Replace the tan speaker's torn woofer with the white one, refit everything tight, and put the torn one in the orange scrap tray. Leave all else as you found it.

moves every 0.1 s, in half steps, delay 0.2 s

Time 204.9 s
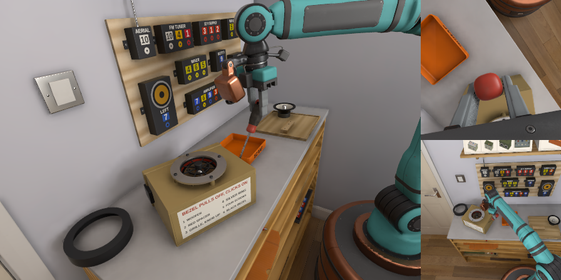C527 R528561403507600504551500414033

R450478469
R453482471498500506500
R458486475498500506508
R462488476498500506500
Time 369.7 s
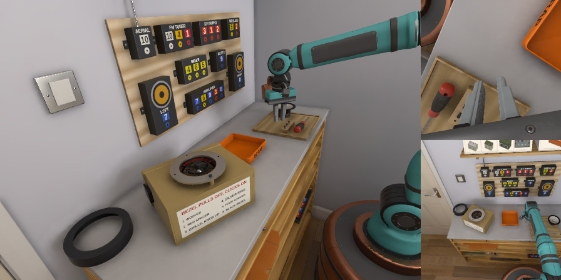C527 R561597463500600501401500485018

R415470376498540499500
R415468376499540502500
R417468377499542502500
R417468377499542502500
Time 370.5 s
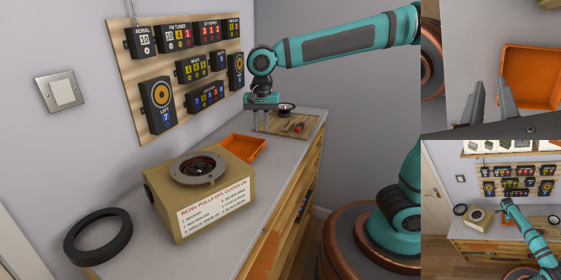C527 R532587422500600501406500533018

R415474376498542499500
R415476376498542499500
R415482376499542502500
R415486376499542502500
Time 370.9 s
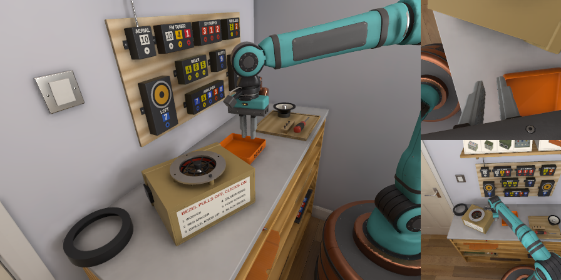C527 R520583405500600501414500551018

R415490376499542502500
R415490378497540501500
R418492382497540501500
R425492391497538501500
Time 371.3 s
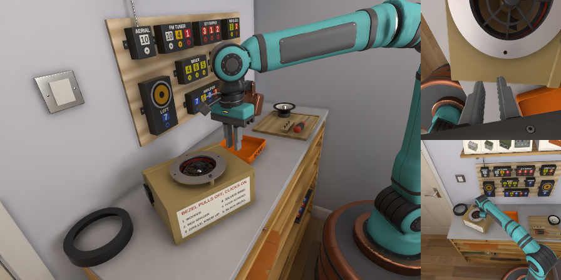C527 R505580383500600501430499571018

R439494409498532499500
R454494430498522499500
R473496459499514502500
R486496480
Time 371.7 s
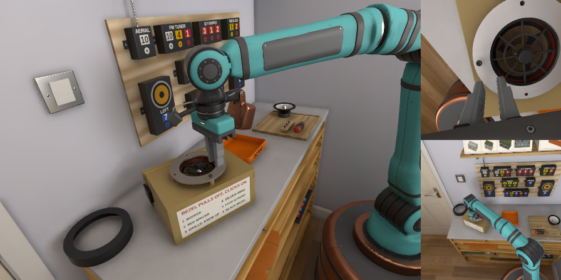C527 R494580367500600501444500583018

hold
R501496498
hold
hold
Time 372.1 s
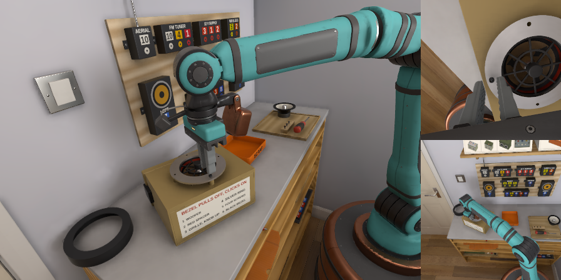C527 R491579362500600500449499586018

hold
hold
R503496503
R505496504
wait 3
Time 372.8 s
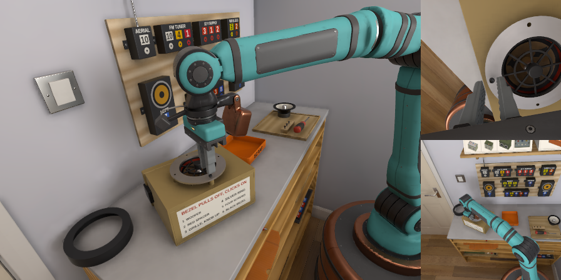C527 R491579362500600500449500586018

R503510503
R505522504
R507530505
R505530504
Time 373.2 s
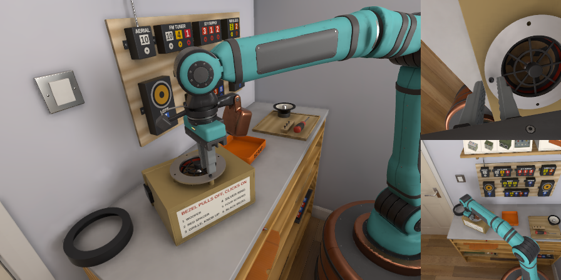C527 R491580362500600500449500586018

R506520502
R504512501
hold
hold
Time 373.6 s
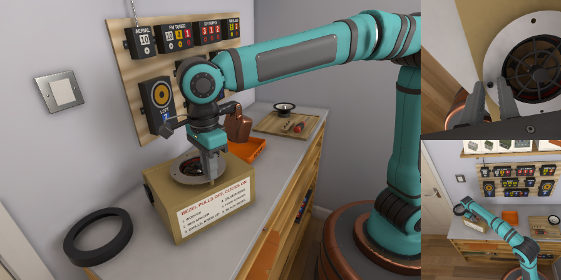C527 R491585363500600500449500586018

hold
R502496501498500499482
hold
hold
R502496501500500500500
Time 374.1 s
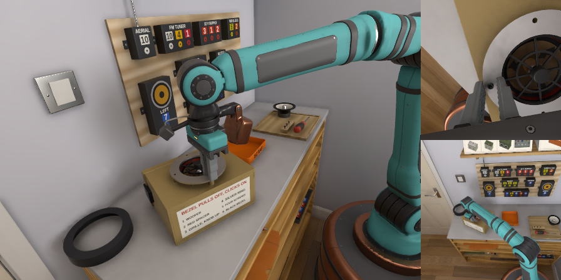C527 R491585363500600500449500586008

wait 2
R502494501500454500500
R502492501500408500500
R502492501500370500500
R502492501500356500500
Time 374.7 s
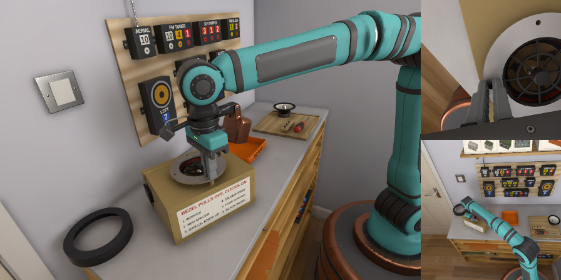C527 R491585363500600500440500580008

R502492501500352500500
R502492501500350500500
R502492501500350500500
R502492501500350500500
